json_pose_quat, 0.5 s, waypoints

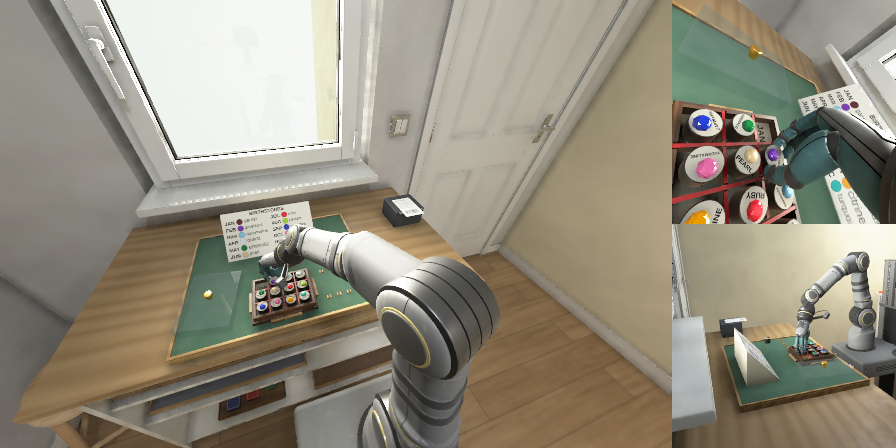R 448 190 55, 2 2 -100, 70 71 3, 20, tips 12 20 104, 19 54 106, 3 52 105. Base. Camera 22 135 569, 75 -22 -63, -28 -96 0
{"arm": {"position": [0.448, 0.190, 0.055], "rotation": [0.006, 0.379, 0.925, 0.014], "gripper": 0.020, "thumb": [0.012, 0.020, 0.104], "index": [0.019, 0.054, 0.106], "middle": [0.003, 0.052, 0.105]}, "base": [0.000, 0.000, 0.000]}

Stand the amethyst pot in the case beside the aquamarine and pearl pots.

{"arm": {"position": [0.450, 0.190, 0.054], "gripper": 0.007, "thumb": [0.012, 0.022, 0.104], "index": [0.018, 0.053, 0.105], "middle": [0.003, 0.052, 0.104]}}
